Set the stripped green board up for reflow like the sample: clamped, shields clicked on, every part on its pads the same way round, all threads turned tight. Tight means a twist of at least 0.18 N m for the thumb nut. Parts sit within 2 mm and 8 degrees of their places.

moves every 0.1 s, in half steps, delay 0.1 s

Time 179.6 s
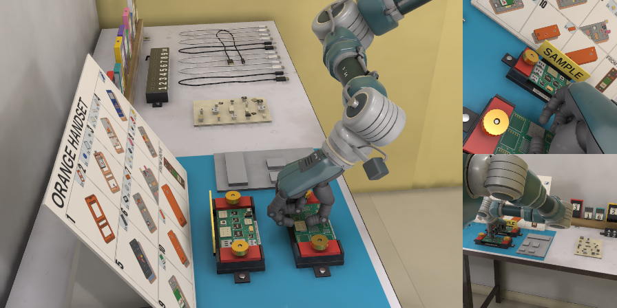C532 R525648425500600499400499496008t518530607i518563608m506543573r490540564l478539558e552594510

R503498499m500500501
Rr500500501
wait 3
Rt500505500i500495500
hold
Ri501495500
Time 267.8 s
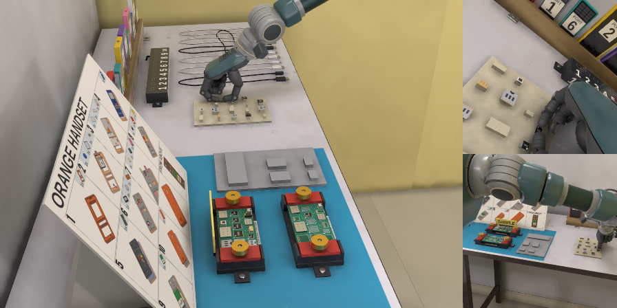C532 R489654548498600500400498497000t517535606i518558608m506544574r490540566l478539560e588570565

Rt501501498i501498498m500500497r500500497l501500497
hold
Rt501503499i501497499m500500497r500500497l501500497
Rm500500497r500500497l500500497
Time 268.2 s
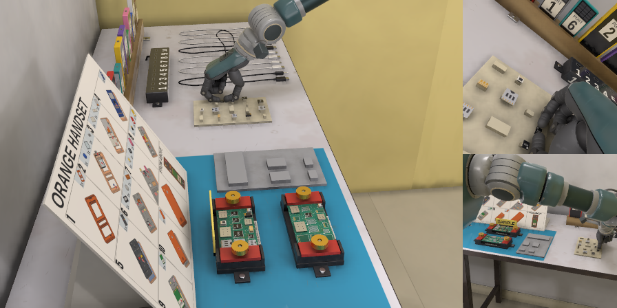C532 R490654548498600500400498497001t518535606i519557607m506544572r490540564l479539558e588570565

R501490496m500500497
R501484496i500497499m500500497r500501497l500501498
R501478498m500500497
R503480499
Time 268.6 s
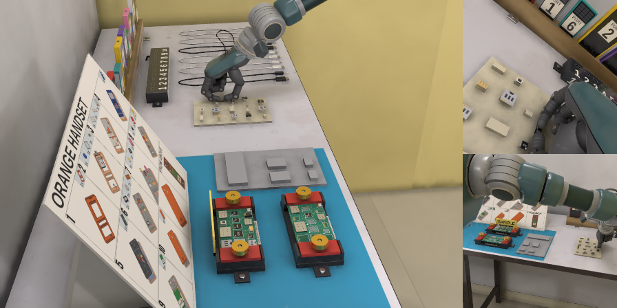C532 R490653548498600500400498497000t518535606i519556608m506544568r490540561l479539555e588570565

R503484499
hold
hold
hold
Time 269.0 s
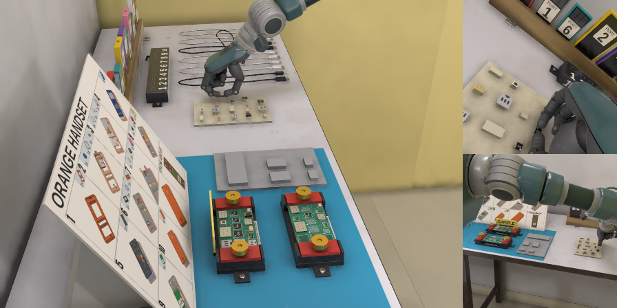C532 R490650548498600500400498497000t518535606i519556608m506544566r490541560l479540554e589568566

R501476496
R504452491
R513436467500498500500t500502499m500500501
R526444435500496500500r500500501
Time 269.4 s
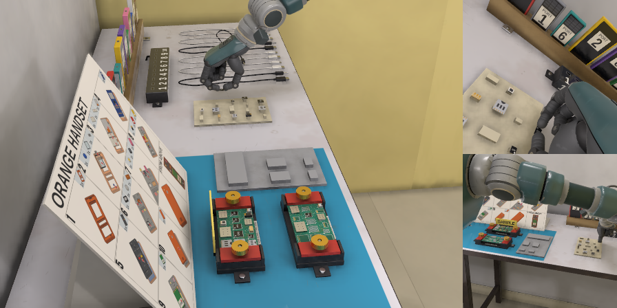C532 R490645547498600500400498497000t518535606i519556608m506544566r490541560l479540554e590567566

R535462400500496500500i500498499m500500502l500500501
R544484378500496500500
R549500367501494498500m500500502r500500501e488512493
R547502366l501500501
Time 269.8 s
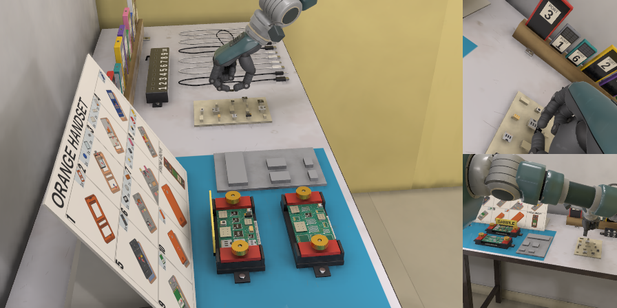C532 R497638527498600500400498494000t518534606i518556608m506544568r490541561l478540555e592565568

R547500366500494500500
R550500365498494499500
R549500367499494497500m500500501
R547500366501496498500r500500501
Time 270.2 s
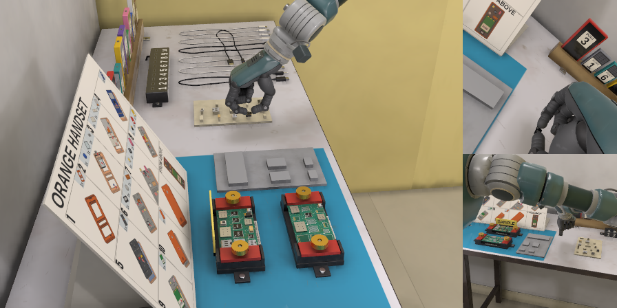C532 R506638500498600500401498490000t518534606i518556608m506543569r490541561l479540556e587570564

R547500366501496498500t500501500e450552452
R547500366500494500500e448554443
R546500368500494500500e445556433
R549500367501494498500e447562421
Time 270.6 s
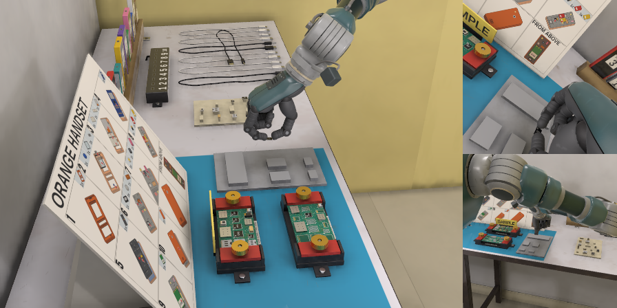C532 R516638474499600500401499487001t518534607i519556608m506543570r490541562l479540556e577581554

R547498366e447560410
R548502368500496500500e452556404
R542516383500496500500e463552408
R536530404500496500500e478546420
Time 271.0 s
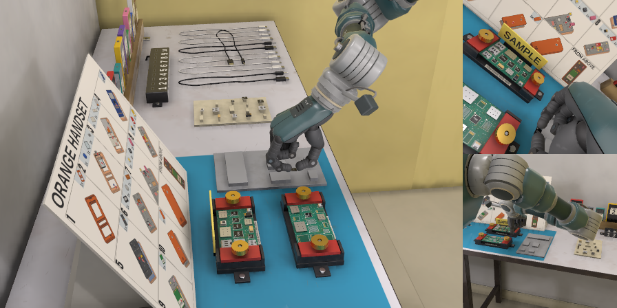C532 R525639447499600500401499484001t518534607i519556608m506543570r490541562l479540556e567594536

R522542440
R511542472500498500500t500502499
R504528495
R502512501
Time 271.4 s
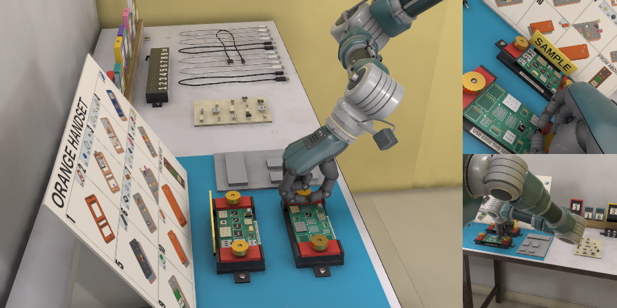C532 R529647437500600500402500482001t518534607i519556608m506543570r490541562l479540556e564601524

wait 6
R501500498
hold
hold
hold
R501506498500502500500
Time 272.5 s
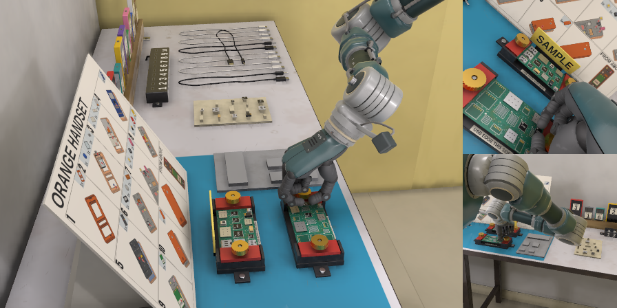C532 R528647437500600500402500482001t518534607i519556608m506543570r490541562l479540556e565602525

R501512498
R503512499
hold
hold
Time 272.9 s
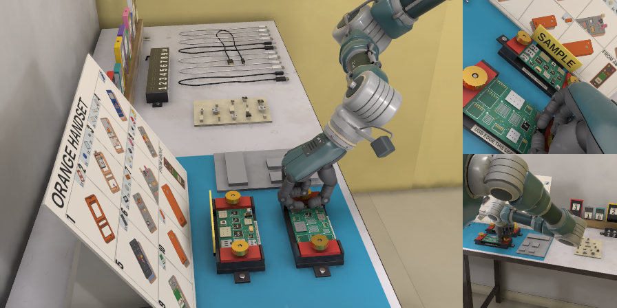C532 R528649437500600500401500483001t518534607i519556608m506543570r490541562l479540556e565602524

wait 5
R503502499
R503502499500502500500
hold
hold
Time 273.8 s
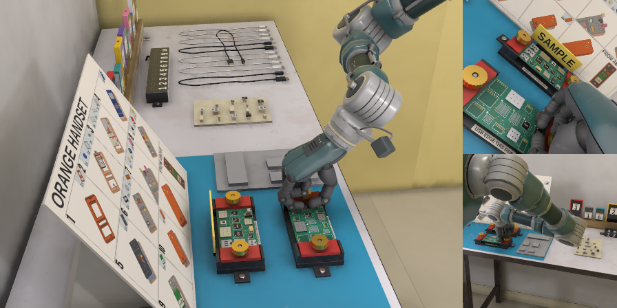C532 R528649437500600500401499483001t518534607i519556608m506543570r490541562l479540556e566602524

Ri500499500
Rt500501500
Rt500499500i500501500
Rt500498500i500502500
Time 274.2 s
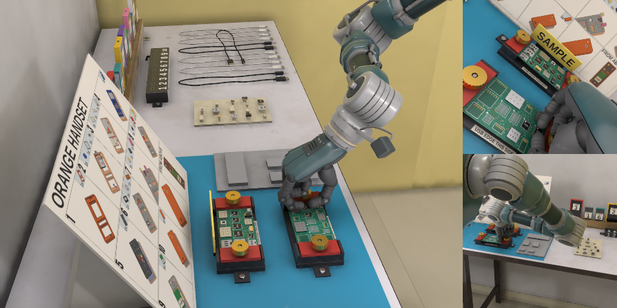C532 R528649437500600500401500484001t518534607i519556608m506543570r490541562l479540556e566603524

hold
Rt500499500
R501498498t500501500
R501488498t500501500i499502501
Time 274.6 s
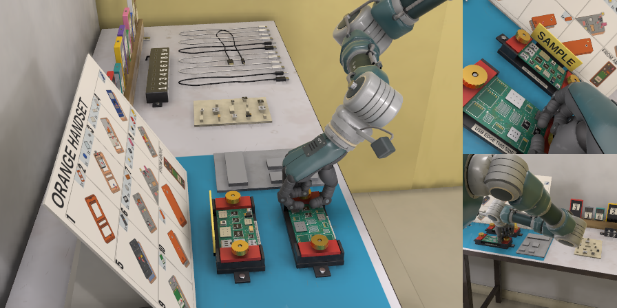C532 R529649437500600500401500484003t518532607i519557607m506543570r490541562l479540556e566603524

R501478498
R501480498i500502500m500500501r500500501l500500501
Rm500500502r500500502l500500502
Ri500501500m500500502
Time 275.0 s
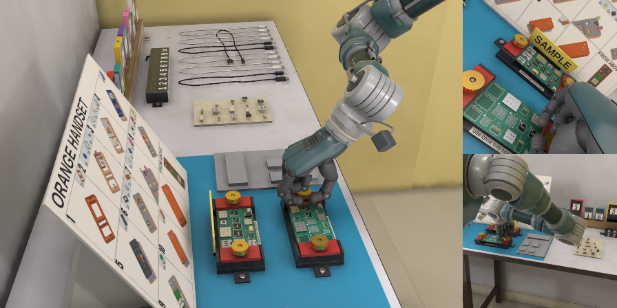C532 R528646437500600500401500484003t518533607i518559608m506543570r490541563l479540556e565602524

Rm500500502r500500502l500500502
Rm500500502r500500502
R502488501m500500502l500499501
R500468504t500501500
R494458530t500497500i500503500l500499501e494472530
R484464567502502501500t500497500e508460561
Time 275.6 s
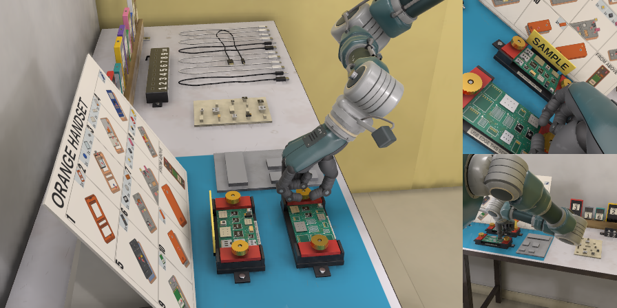C532 R528644438500600500401500484003t518534607i518560608m506543574r490541566l478539559e564601525

R476478604500504500500e529450589
R471490622500506500500e545446604
R470498630500506500500e554440603
R467500631500506500500i499500500e559436595
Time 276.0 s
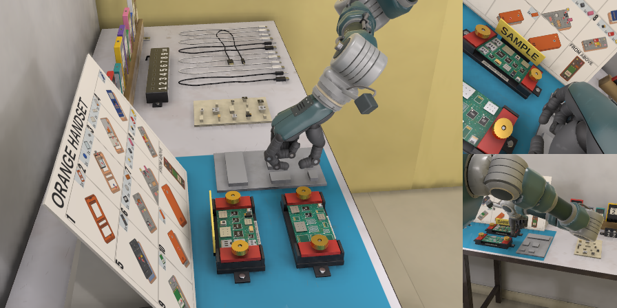C532 R524639456500600500401500486007t518531607i518563608m506543574r490541566l478539560e569592541

R467498631500506500500e563432585
R467498631500506500500e563432575
R467498631500506500500e562432566
R467498631502506501500e557436553
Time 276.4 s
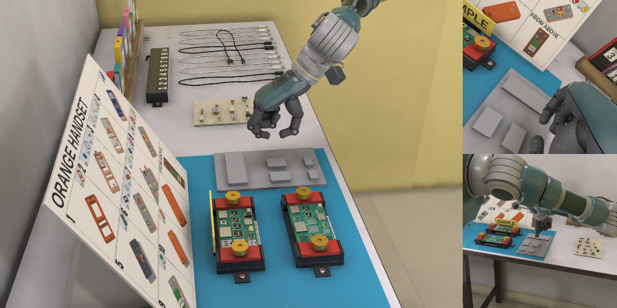C532 R517639483500600500400500490008t518531607i518563608m506543574r490541566l478539560e581579558

R467498631501506503500e552440542
R469500632499506502500e545444533
R470506624500506500500
R474518608500506500500
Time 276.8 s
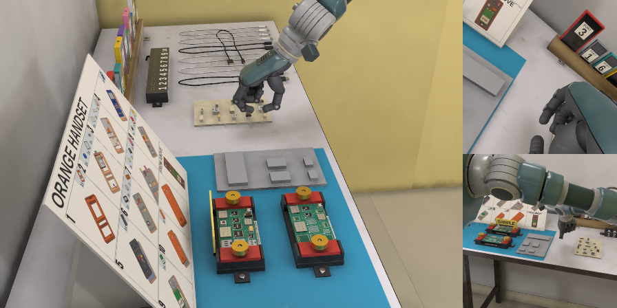C532 R510639509499600500400499494008t518531607i518563608m506543574r490541566l478539560e592567567

R482532572
R492542536
R500536506
R503520497
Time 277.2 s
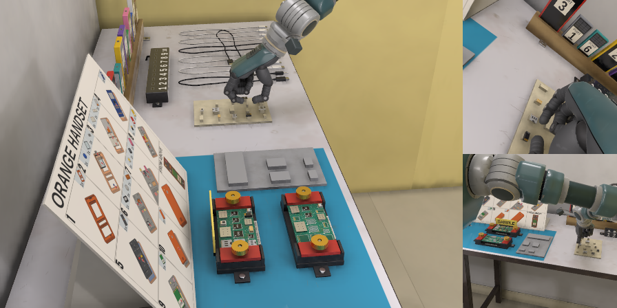C532 R505645526500600499400500497008t518531607i518563608m506543574r490541566l478539560e595564569

hold
hold
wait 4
R501496498
hold
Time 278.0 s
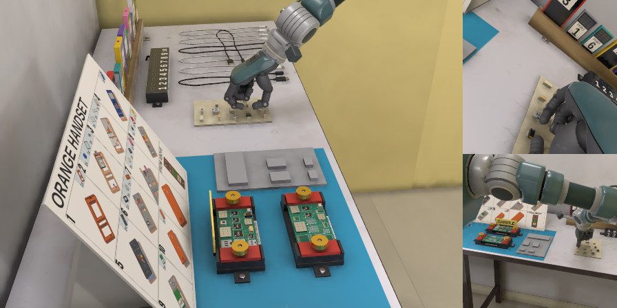C532 R506647526500600500400500497008t518531607i518563608m506543574r490541566l478539560e594565568

hold
hold
R503508497
R503518497
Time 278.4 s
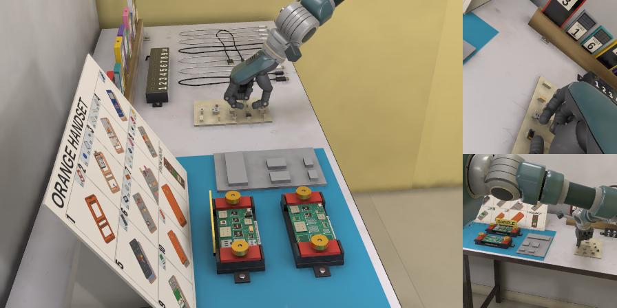C532 R505647526500600500400500497008t518531607i518563608m506543574r490541566l478539560e594565568

R501522496500498500500
R501518498
hold
R503502499
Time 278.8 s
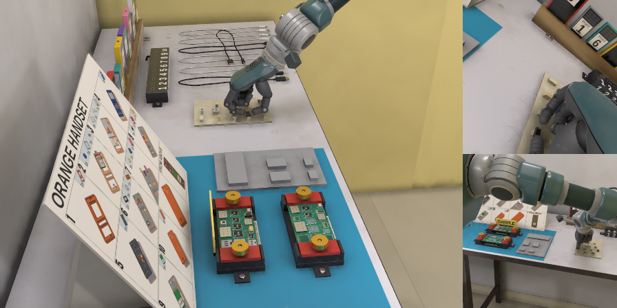C532 R505651525500600500400500496008t518531607i518563608m506543574r490541566l478539560e593567568

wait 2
Rt500505500i501495500
hold
Ri501495500
Rt500502500i500495500
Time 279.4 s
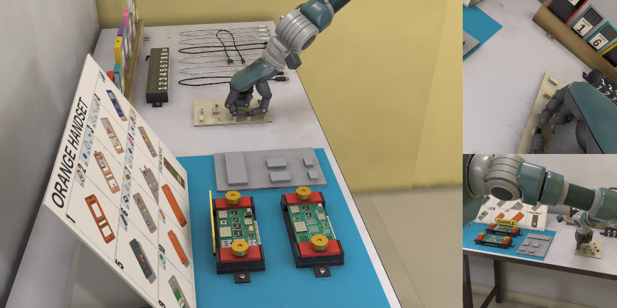C532 R505651525500600500400500496002t518534607i518559608m506543574r490541566l478539560e593567568

Rt500498499i500499499
Rm500500498r500500498l501500498
Rt500501498i500498498
Rm500500497r500500497
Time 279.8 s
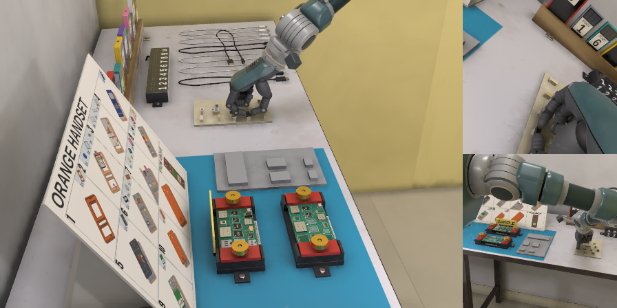C532 R505651525500600500400500496002t518533606i519558608m506543573r490541566l478539559e593567568

R503494499t500502500i500498500l500501498
R503486497t500501500
R501484498
Ri500498499
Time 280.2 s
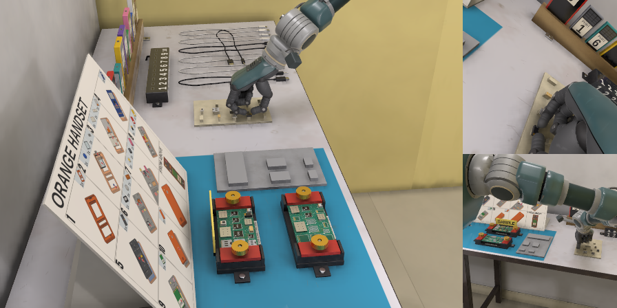C532 R506650525500600500400500496001t517534606i518557608m507543571r490541563l479540557e594567568

Rt500502499
hold
hold
R501506503
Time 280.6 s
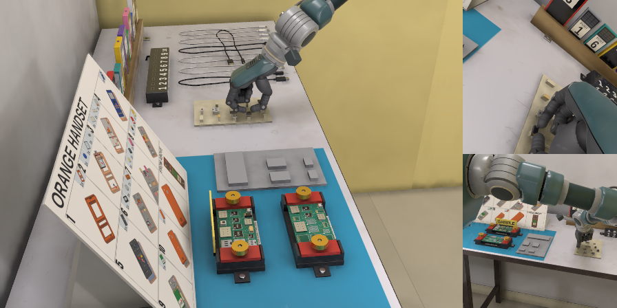C532 R505649525500600500400500496001t517534606i518557608m507543571r490541563l479540556e594566568

R500512506
hold
hold
hold
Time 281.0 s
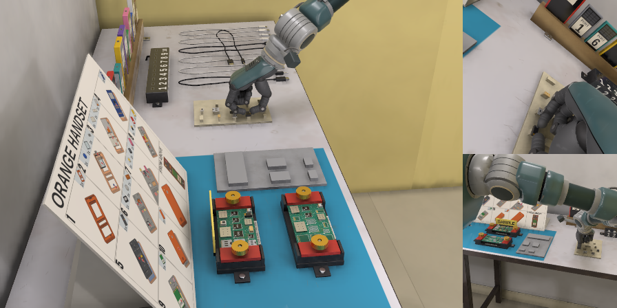C532 R505651527500600500400500496001t517534606i518557608m507543571r490541563l479540556e594567568

Rt500501499
R503500499t500501500i500499500
Rt500499500i500501500
Rt500498500i500502500
Rt500497500i500503500
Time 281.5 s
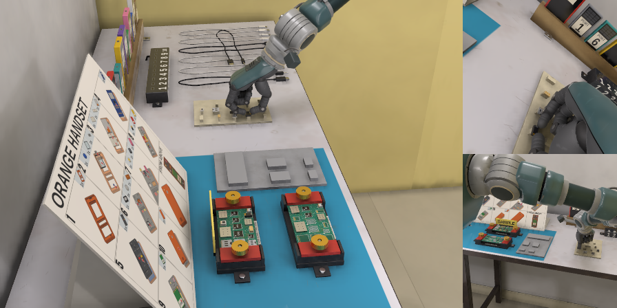C532 R505651527500600500400500496001t517534606i518557608m507543571r490541563l479540556e594567568

Rt500497500i499506500m500500502r500500502l500500501
Rl500500502
Rm500500503
R503496497r500500502
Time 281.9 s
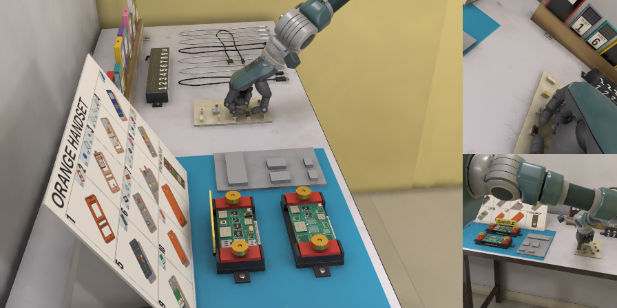C532 R505651527500600500400500496008t517530606i518562608m507543572r490541564l479540557e594567568

R503490497l500500501
R501482496
R502478494l500499501
R503478493
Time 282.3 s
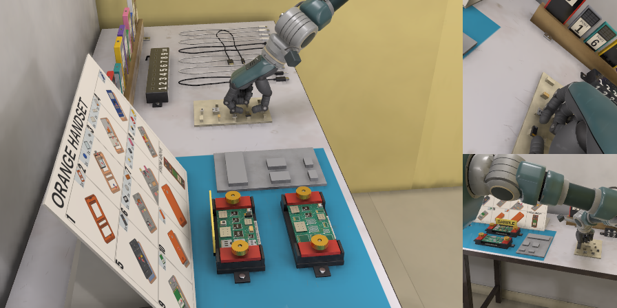C532 R505650526500600500400500496008t517530606i518564608m507543574r490541566l478540559e594566568

hold
R503494497
hold
hold
R503500497500514500500t500501500i500499500
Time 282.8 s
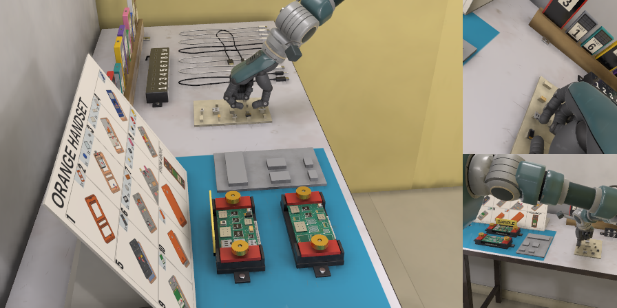C532 R505647526500600500400500496008t517530606i518564608m507543574r490541566l478539559e594565568

R501498496500528500500i500498499m500500499r500500499l501500499
R501498496500546500500t500502500i500498500m500500501r499500500l501500500
R501498498500560500500i500498499m499500500
R503500499500574500500m500500499r500500499l500500499
